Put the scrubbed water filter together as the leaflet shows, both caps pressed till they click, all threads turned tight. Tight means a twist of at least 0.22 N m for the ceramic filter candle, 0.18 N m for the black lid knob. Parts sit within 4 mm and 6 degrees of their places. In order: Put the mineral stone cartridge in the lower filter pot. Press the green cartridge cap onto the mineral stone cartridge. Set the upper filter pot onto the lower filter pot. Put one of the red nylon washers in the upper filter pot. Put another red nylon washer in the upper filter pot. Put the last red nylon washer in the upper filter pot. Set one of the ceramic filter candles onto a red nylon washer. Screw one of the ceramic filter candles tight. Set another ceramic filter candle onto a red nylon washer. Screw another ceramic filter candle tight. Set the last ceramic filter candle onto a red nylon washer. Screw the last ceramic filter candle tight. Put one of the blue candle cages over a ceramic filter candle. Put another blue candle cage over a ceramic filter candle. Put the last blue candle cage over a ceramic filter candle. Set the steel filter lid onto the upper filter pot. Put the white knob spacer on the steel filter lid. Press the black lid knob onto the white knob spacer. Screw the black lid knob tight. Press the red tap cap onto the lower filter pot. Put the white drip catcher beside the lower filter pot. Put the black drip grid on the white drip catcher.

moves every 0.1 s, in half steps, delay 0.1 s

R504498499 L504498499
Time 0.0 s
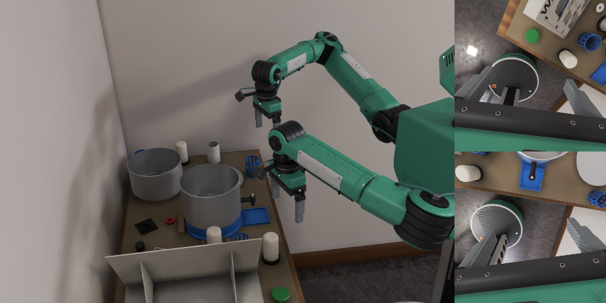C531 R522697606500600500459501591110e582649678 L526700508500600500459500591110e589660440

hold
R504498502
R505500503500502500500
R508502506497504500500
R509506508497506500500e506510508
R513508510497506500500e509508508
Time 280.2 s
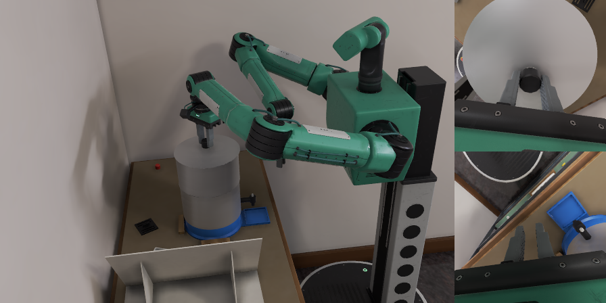C531 R535738621500600500453500412018e508653705 L469699601499600500437499577031e517652521

L503508500499582498500
L503510500499562498500
L502510499499552498500
L502510499499544498500
L502510499499530498500
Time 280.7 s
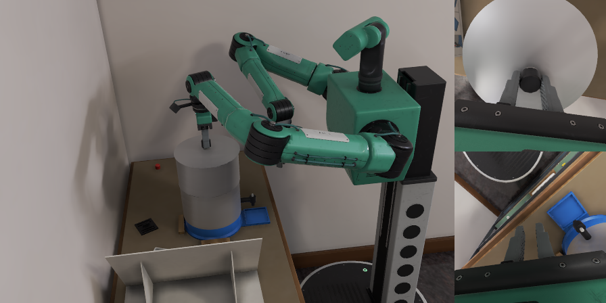C531 R535738621500600500453500412018e508653705 L469699601499600500497499600031e515656521

hold
hold
L502510499499502498511
hold
hold
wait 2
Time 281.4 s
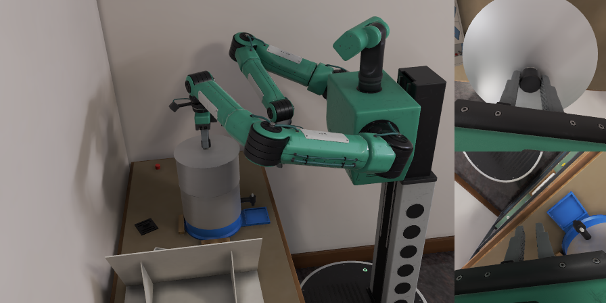C531 R535738621500600500453500412018e508653705 L469699601500600500501500600031e515656521

hold
L503500500500502500500
hold
hold
hold
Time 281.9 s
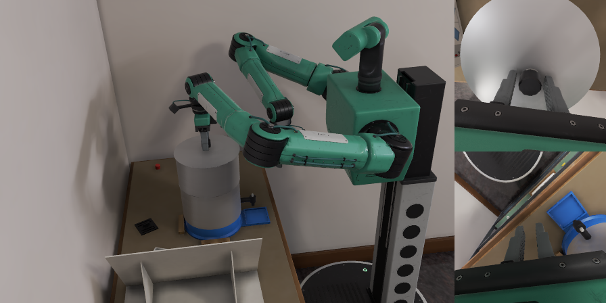C531 R535738621500600500453500412018e508653705 L469701601500600500502500600042e515657521

hold
hold
hold
L504500499
hold
hold
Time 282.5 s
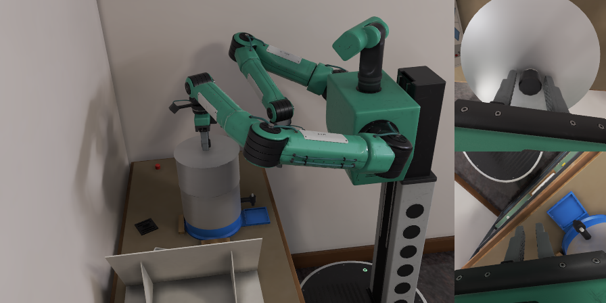C531 R535738621500600500453500412018e508653705 L469701601500600500503500600042e515657521

hold
R488484502500492500500 L502480499
R470464504499484498520 L502460499
R447438508499472498500 L503454497
R429418512500462497500 L502458490
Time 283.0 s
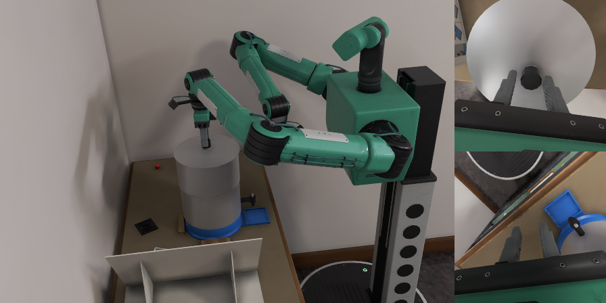C531 R528731622501600499464500407038e511652711 L469695601500600500502500600042e516654521

R419408515499454496500 L499462467500498500500
R413406515499448496500 L494468440500496500500
R411408514501444494500 L490480410500494500500e524496441
R406412515502440496500 L488494388500494500500e530504426
R400424521502438496500 L487508378500494500500e531516422
